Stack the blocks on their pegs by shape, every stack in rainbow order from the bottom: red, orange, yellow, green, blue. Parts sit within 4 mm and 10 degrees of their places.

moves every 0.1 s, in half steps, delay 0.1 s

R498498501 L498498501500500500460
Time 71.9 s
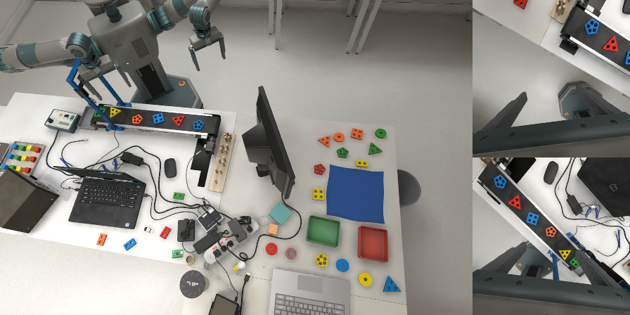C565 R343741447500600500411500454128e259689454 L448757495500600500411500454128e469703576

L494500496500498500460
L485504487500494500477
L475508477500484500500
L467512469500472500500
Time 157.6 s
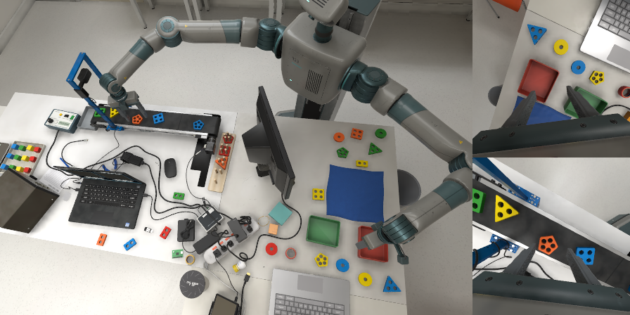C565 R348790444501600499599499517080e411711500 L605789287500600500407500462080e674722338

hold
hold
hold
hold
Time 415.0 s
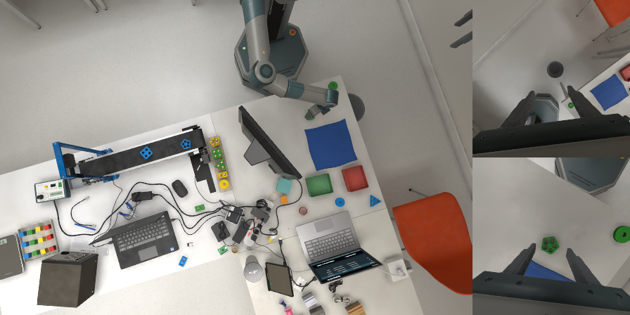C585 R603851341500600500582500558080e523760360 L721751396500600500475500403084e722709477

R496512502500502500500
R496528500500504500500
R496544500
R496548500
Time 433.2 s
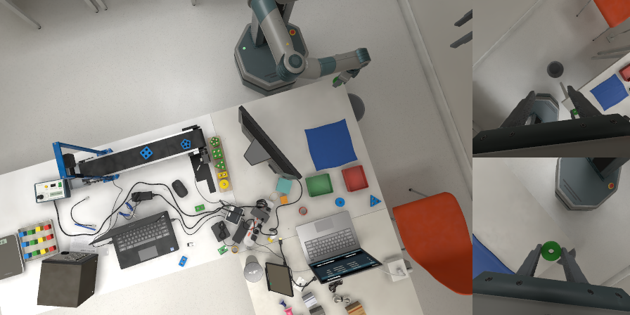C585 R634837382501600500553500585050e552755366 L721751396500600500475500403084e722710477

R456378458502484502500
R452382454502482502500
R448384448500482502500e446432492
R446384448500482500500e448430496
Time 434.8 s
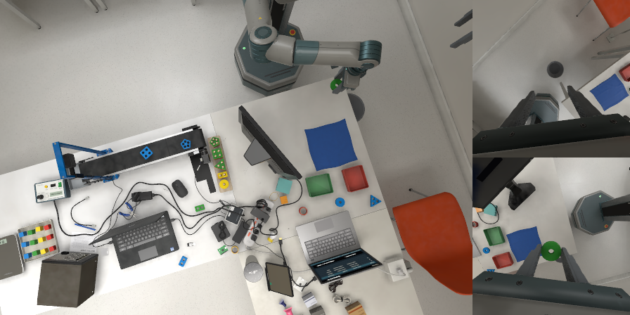C585 R600757345500600501515499599050e521711367 L721751396500600500475500403084e722710477

R474448478e500458520
R482464484
hold
R494492498
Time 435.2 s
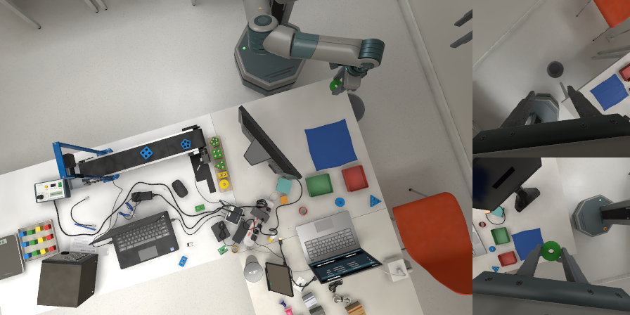C585 R596748341500600501513499599050e519703370 L721751396500600500475500403084e722710477

hold
R496498502498500500500
hold
hold
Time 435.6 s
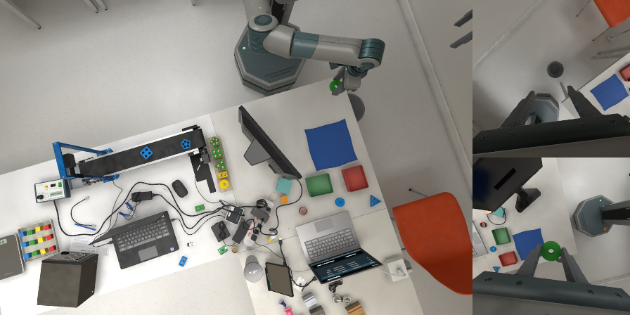C585 R596748341500600500513500599050e519702371 L721751396500600500475500403084e722710477

hold
R498498502 B505497496
B512493488
B521487480
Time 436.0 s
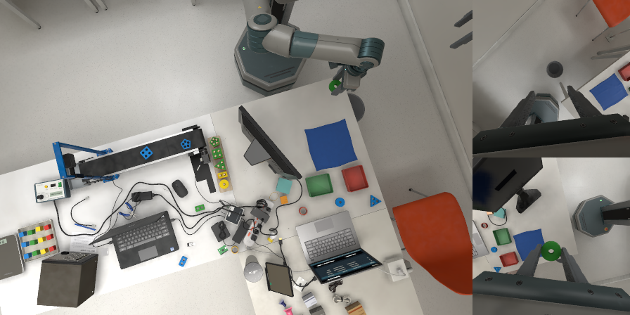C585 R595747340500600499514501599050e518702370 L720750394500600499474499403084e722710476

B530482473
B537477467
B542473461
B546470457
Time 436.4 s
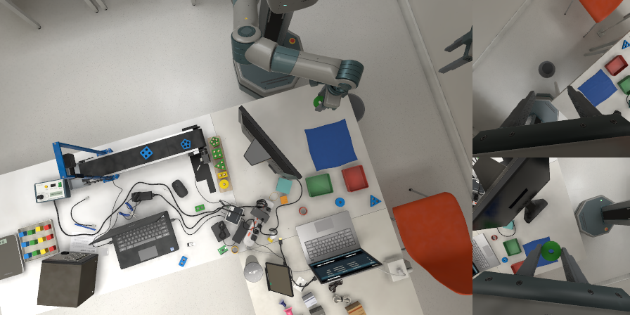C585 R576748322500600500522500597050e505702360 L706751364500600500466500406084e716709450

B549469454
B550468453
B549468453
B547470455
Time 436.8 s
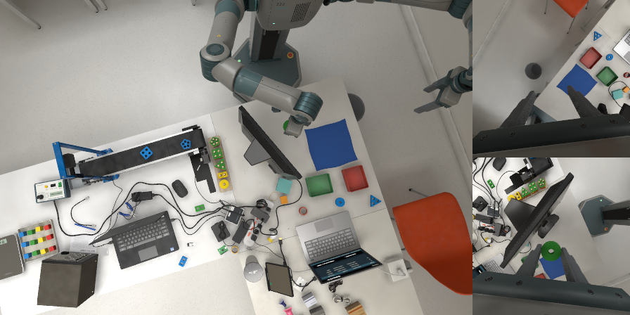C585 R545748298500600500535500594050e480702346 L679751322500600500454500411084e701709407

B543473459
B538476464
B532480470
B524485477
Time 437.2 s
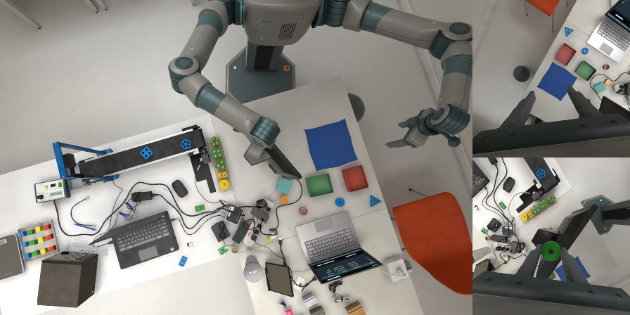C585 R515748281500600500546500589050e456702337 L652751289500600500443500418084e683710369

B516490485
B507496493
B506502495
B514508491
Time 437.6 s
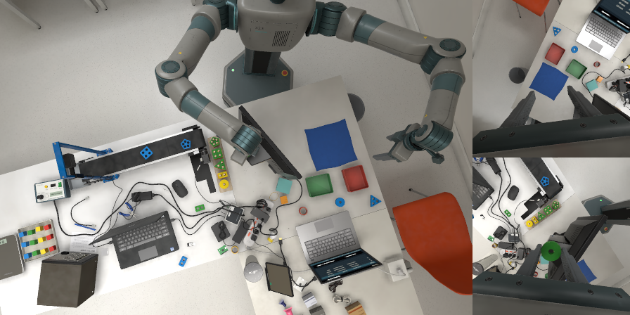C585 R505748276500600500549500587050e445702334 L642750279501600500440500420084e674710355

B526514484
B536518477
B543521473
B546522471
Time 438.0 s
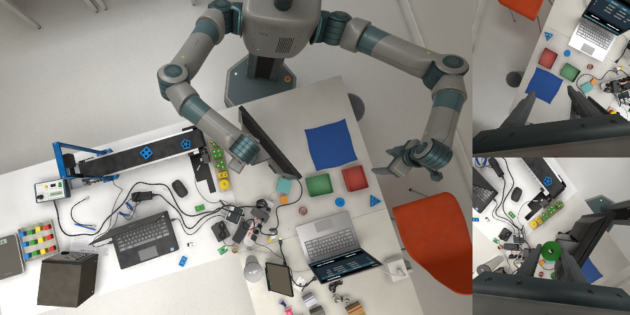C585 R503748266500600500554500584050e446702327 L639751262500600500436500423084e674710338

R498494508500500500500 B545522471
B541520473
B534517477
B526513483
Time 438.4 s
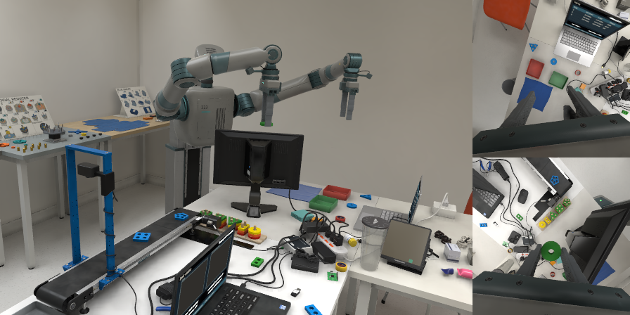C515 R534566627500600500483500599050e451520634 L638569716500600500505500400084e612527796

B515508490
hold
hold
R491494505
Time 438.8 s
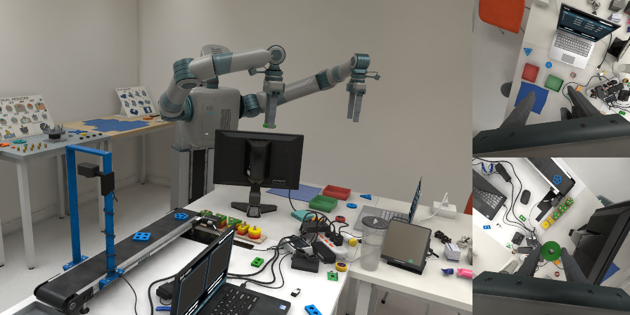C515 R536566622500600500486500599050e453520630 L642569708500600500502500400084e621527787

hold
hold
hold
hold
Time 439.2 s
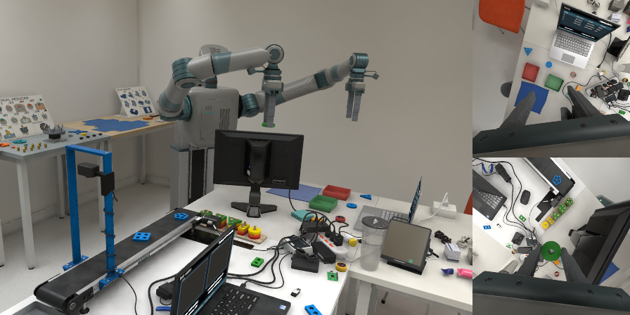C515 R535566623500600500486500599050e453520631 L641569708500600500502500400084e620527787

hold
hold
hold
hold
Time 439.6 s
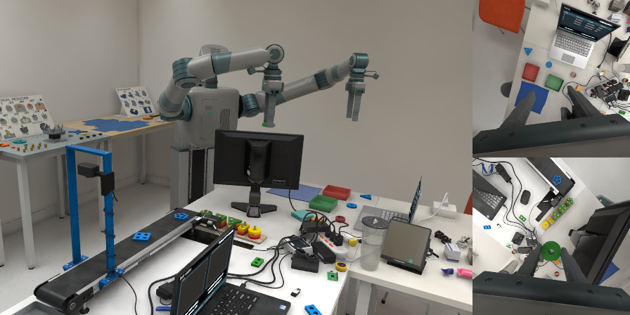C515 R535565623500600500486500599050e453520631 L641568709500600500502500400084e620527787

hold
R496514498
R493534495500498500500
R489566491500494500500
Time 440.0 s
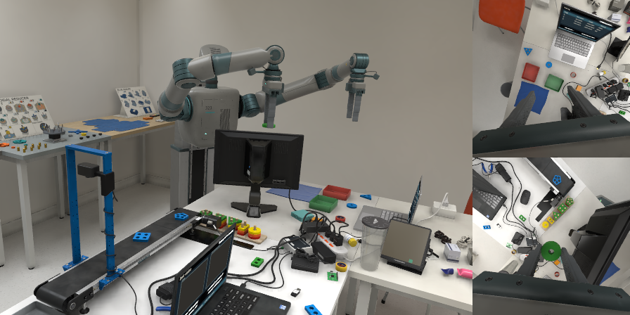C515 R535567622500600500486500599050e453520631 L642568709500600500502500400084e620527787

R488590487500490500500
R487610482501486499500
R487618482501484499500
R487622482501484499500
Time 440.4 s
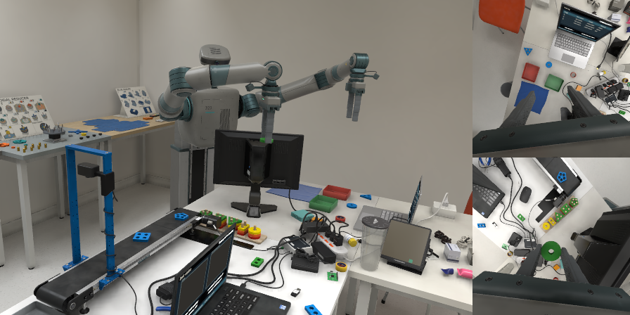C515 R534583620500600500479500598050e451528626 L641568709500600500502500400084e620527787

R487622482499484499500
R487624482499482499500e490566477
R485624481499482499500
R487624482500482500500
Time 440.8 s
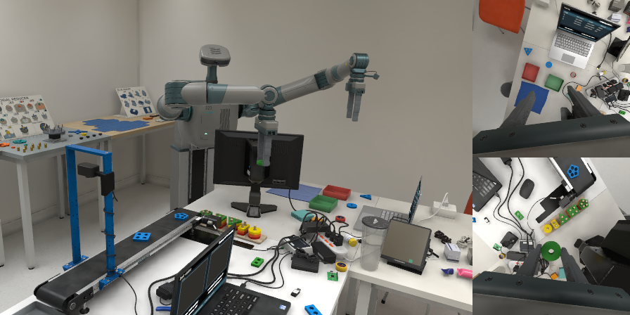C515 R532605617500600500469500595050e447540621 L641568709500600500502500400084e620527787

R487624480500482500500
R488624481500482500500
R488624481499482499500
R487624482499482499500
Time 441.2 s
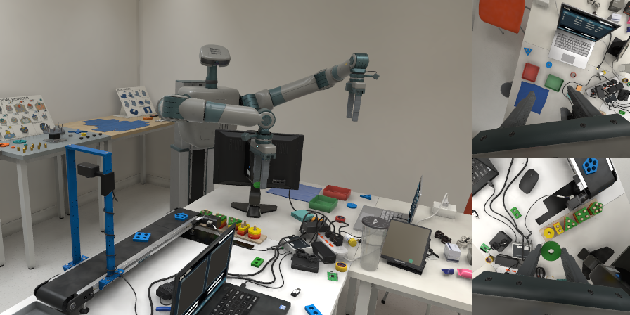C515 R531627613499600500459500591050e446552618 L641568709500600500502500400084e620527787

R487622482500484497500
R488616484501486499500e503562497
R489606485500488500500e506558500 Le500500492
R492588491e507548502
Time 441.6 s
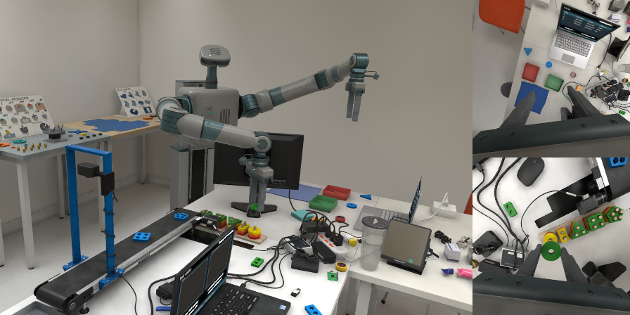C515 R529649610500600501450500587050e445564616 L641569709500600500502500400084e620528787

R495570494499496499500
R496550498
R497534500
R497516500
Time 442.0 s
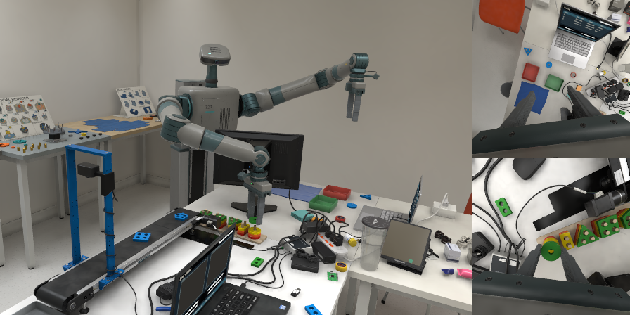C515 R528661609500600500448500585050e446572616 L641568709500600500502500400084e621527788

hold
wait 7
R499498501
R500500503
R500504503
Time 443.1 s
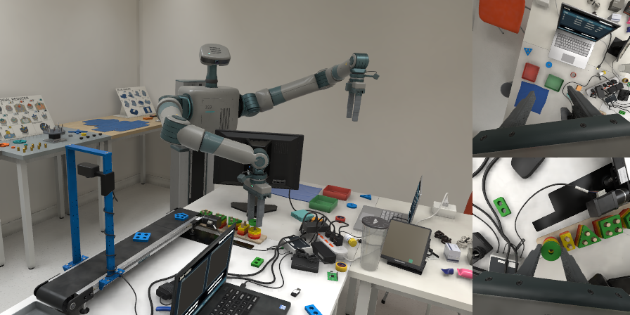C515 R528663609500600500448500586050e446573616 L641568709500600500502500400084e621527788

R500508503
R499510501
R499512501
R499512501
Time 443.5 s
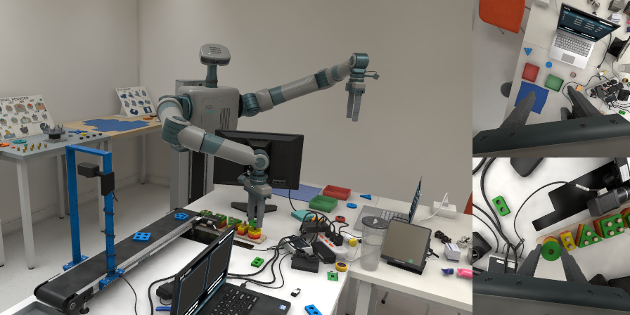C515 R529664609500600500448500586050e446574617 L641568709500600500502500400084e621527788

R499512501
R497512500
R497512500
R496514501
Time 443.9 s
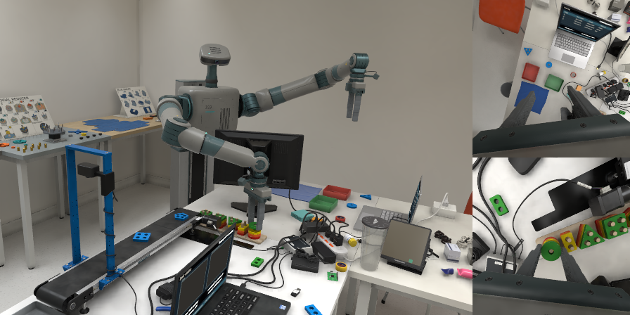C515 R529667609500600500448500586050e447575617 L641568709500600500502500400084e621527788

R497514503
R497510503500500500510
R499504501500500500508
R497500500
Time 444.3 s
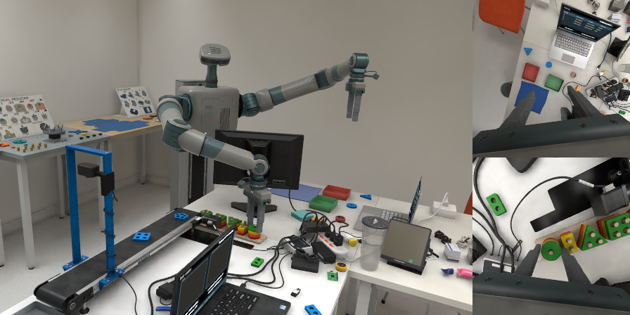C515 R528669609500600500448500586060e447577617 L641568709500600500502500400084e621527788

hold
hold
hold
R499480501
R496460498
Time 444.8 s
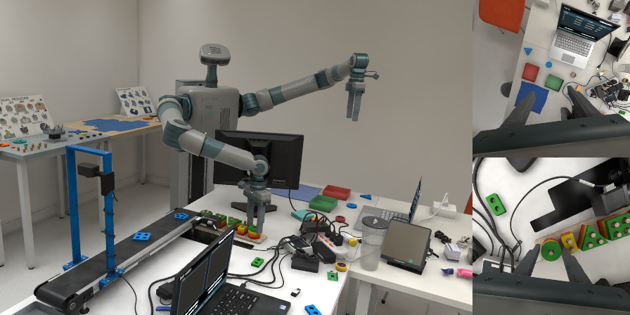C515 R528669609500600500448500586058e447577617 L641568709500600500502500400084e621527788

R483432494500502497500
R465420486501506499500
R436424472500510500500
R407442461500514500520
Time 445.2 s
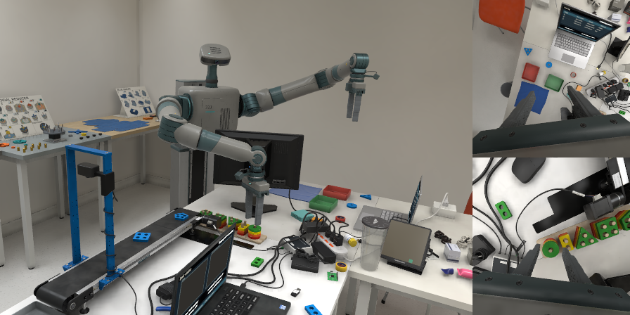C515 R525658607501600500450500586058e443572616 L641568709500600500502500400084e621527788

R386464450500516500500
R376478446501518501500e397484494 Le499500490
R376484446501520501500
R378486444501520501500
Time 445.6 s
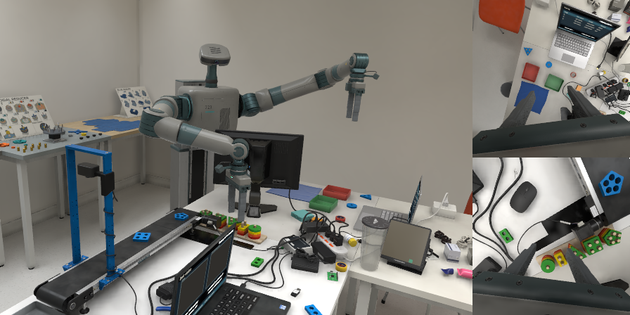C515 R506652598501600500459501591078e426567614 L641568709500600500502500400084e621527788

R376486446500520500500
R376486446500520500500
R376486446500520500500
R376488446501520501500
